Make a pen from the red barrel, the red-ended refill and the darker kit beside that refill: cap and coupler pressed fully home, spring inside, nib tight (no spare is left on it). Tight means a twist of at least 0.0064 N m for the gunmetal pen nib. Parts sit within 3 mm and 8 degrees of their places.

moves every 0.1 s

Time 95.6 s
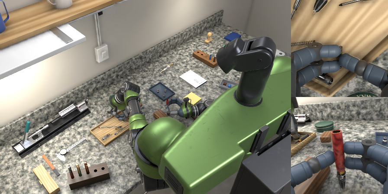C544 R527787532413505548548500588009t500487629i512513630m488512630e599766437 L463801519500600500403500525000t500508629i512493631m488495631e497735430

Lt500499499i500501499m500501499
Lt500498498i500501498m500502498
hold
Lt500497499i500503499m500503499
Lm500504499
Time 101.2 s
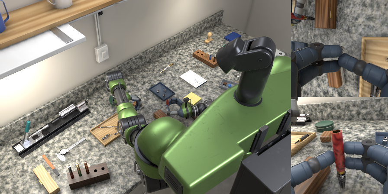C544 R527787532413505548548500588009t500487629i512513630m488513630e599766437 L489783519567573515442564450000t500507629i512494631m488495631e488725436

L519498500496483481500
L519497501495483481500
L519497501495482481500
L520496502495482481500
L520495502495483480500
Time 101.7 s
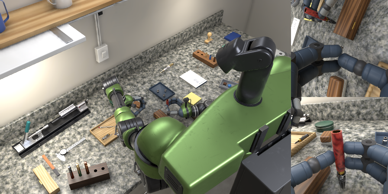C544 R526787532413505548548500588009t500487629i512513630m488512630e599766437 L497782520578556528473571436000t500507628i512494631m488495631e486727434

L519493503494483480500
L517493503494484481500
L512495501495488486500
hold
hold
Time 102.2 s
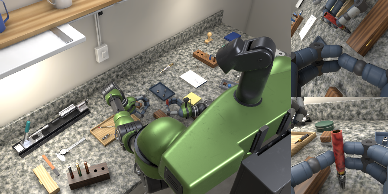C544 R526787532413505548548500588009t500487629i512513630m488513630e600766437 L502780521582542539498570428000t500507628i512494631m488495631e486730432

hold
hold
hold
L505496500499495494500
L510493501496490489500
L514492501494486484500
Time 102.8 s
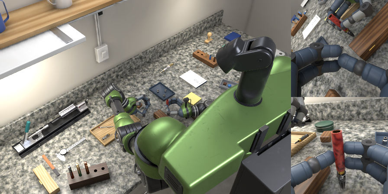C544 R526787532413505548548500588009t500487629i512513630m488513630e600766437 L504779522582538543507568427000t500507628i512494631m488495631e486731431

L515491501493485481500
L515490501493485480500
L514490501493485480500
L514490500492485480500
L514491500492485479500
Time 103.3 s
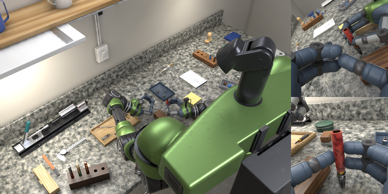C544 R526787532413505548548500588009t500487629i512513630m488513630e600766437 L510775523580522556538554425000t500507628i512494631m488495631e487737425

L515491500492486479500
L515491500492486479500
L516492500492486479500
L516493501492486479500
L516493501491486479500
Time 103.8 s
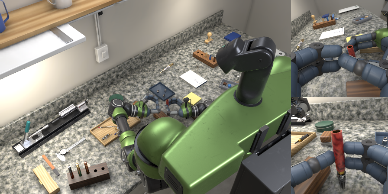C544 R526787532413505548548500588009t500487629i512513630m488513630e599766437 L516772524572508569564531430000t500507628i512494631m488495631e491745418

L516494502491486479500
L517495502491487479500
L517497503491487479500
L516499504491488481500
L516500507492489483500
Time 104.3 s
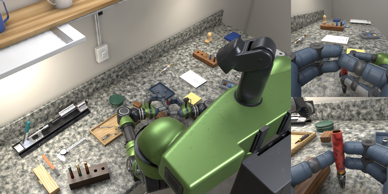C544 R527787532413505548548500588009t500487629i512513630m488513630e599766437 L522770526560501580580503440000t500507628i512494631m488495631e496752411

L516502510494492487500
L515503513496494491500
L513503513
L509502511
Li500502499m500504498
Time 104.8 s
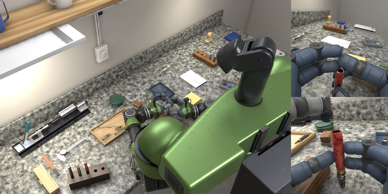C544 R527787532413505548548500588009t500487629i512513630m488513630e599766437 L527772532554499584584492446000t500507628i512494631m488495631e499751412

L503500502
hold
hold
L500499499
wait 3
L500501498
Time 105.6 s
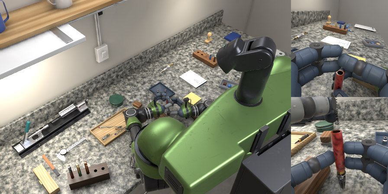C544 R527787532413505548548500588009t500487629i512513630m488512630e599766437 L527772532554499584584492446000t500507628i512494631m488495631e500751413

L500503497
L500505497
L500505497
hold
L500501498
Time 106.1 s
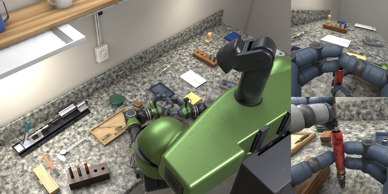C544 R527787532413505548548500588009t500487629i512513630m488513630e599766437 L527774532554499584584492446000t500507628i512494631m488495631e500751413

hold
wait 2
Lt500498499i500501499m500502499
Lt500499500i500501500m500501500
Lt500502500i500498500m500498500
Lt500503500i500497500m500497500
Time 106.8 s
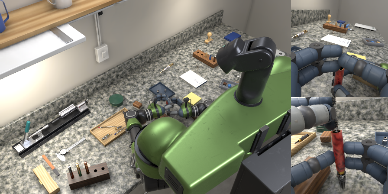C544 R527787532413505548548500588009t500487629i512513630m488513630e599766437 L527774532554499584584492446000t500507629i512494631m488494631e500751413

Lt500505500i500494500m500494500
Lt500507501i500492500m500491500
Lt500506501m500493500
hold
Lt500502500
hold
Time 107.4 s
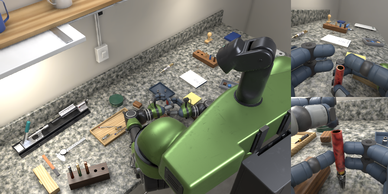C544 R527787532413505548548500588009t500487629i512513630m488512630e599766437 L527774532554499584584492446014t500516629i512485631m488485631e500751413

Lt500501500
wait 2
L499498496t500503500i500497500m500497500
L496496493
L493493487
L489491483502501502500
L487491482505503505500
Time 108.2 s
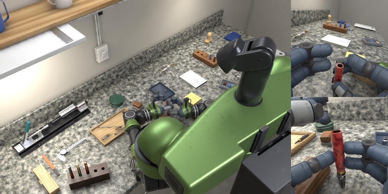C544 R527787532412505548548500588009t500487629i512513630m488512630e599766437 L526772529554499584584492446019t500519630i512483631m488482631e499753410

L487492483508506509500
L486494486511508513500
L486496488513510515500
L486498489515511517500
L486500489515512518500
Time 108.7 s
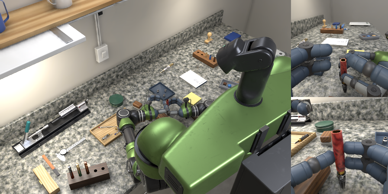C544 R526787532413505548548500588009t500487629i512513630m488513630e599766437 L520770524563497578577514438019t500519630i512482631m488482631e496752410

L486501488515513518500
L485501488515513518500
L485502489514513518500
L485502490514513518500
L485503490514514519500
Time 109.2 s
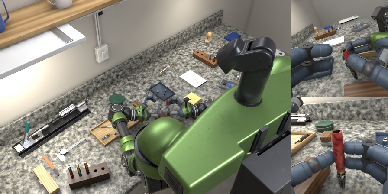C544 R526787532413505548548500588009t500487629i512513630m488512630e599766437 L515772520576499565560543432019t500519630i512482631m488482631e491747415

L485504491514514519500
L484504491514514518500
L484504492514514518500
L484504492514514518500
L484505492514514518500
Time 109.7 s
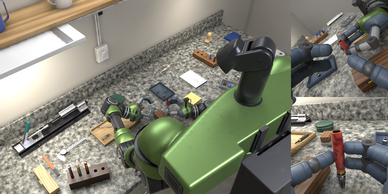C544 R526787532413505548548500588009t500487629i512513630m488512630e599766437 L510773517585506552536566434019t500519630i512482631m488482631e487742421

L484505492513514518500
L483506492513514518500
L483505492513515518500
L482505491513516517500
L482504491513516517500
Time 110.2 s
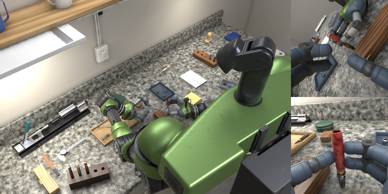C544 R526787532413505548548500588009t500487629i512513630m488512630e599766437 L503776514591519536504584445020t500519630i512482631m488482631e484737425

L481505491512516517500
L481504491512516517500
L480503491512517517500
L480503491512517517500
L481502491511517516500
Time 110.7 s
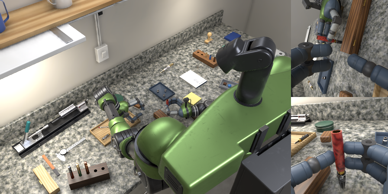C544 R526787532413505548548500588009t500487629i512513630m488512630e600766437 L495779511592535520474589462020t500519630i512482631m488482631e482734427

L486501493508512512500
hold
hold
hold
hold
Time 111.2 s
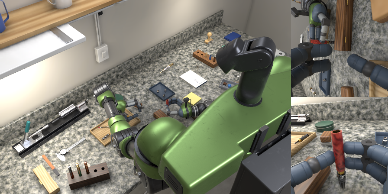C544 R526787532413505548548500588009t500487629i512513630m488512630e600766437 L491779509589543513462588472020t500519630i512482631m488482631e482734427

hold
hold
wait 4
L494500497504506505500
L487500495507511510500
L482499494509515514500
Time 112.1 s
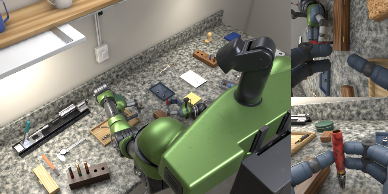C544 R526787532413505548548500588009t500487629i512513630m488513630e600766437 L490780509588546510457587476020t500519630i512482631m488482631e482733427

L480499493510517516500
L479498493510518517500
L479499494510518517500
L478498494510518517500
L478498495510518517500
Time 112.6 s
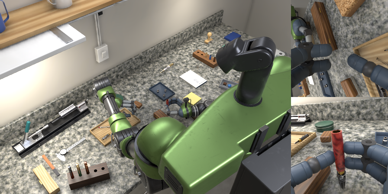C544 R526787532413505548548500588009t500487629i512513630m488513630e600766437 L482780507577564499436577500020t500519630i512482631m488482631e483734427

L478498496510518517500
L478498496510518517500
L478499496510518518500
L478500496510518518500
L479502497510518518500
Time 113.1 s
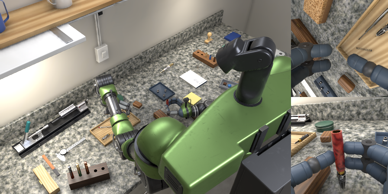C544 R526787532413505548548500588009t500487629i512513630m488512630e600766437 L472780506559580492424559527020t500519630i512482631m488482631e485736425

L478503497509518517500
L478505497509518517500
L478506497509518517500
L478507497509518517500
L478509496508519517500
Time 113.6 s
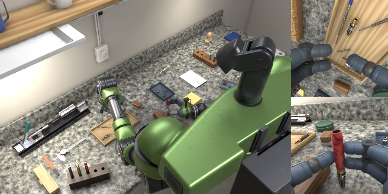C544 R526787532413505548548500588009t500487629i512513630m488513630e599766437 L464782505540591491422539550020t500519630i512482631m488482631e487741421

L478510496508519517500
L478513495508519517500
Ri500496498m500497499 L479513495508518517500
L479514494508518517500
L481515494507516516500
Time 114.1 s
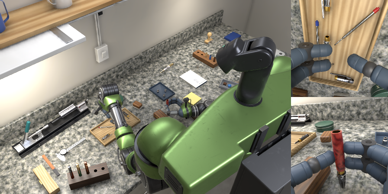C544 R526787532413505548548500588009t500487629i512513630m488513630e599766437 L454788504514599495433513573020t500519630i512482631m488482631e489747415

L484516495506514514500
L489515496505510510500
L493514497503506506500
L497509498502503503500
L499505499
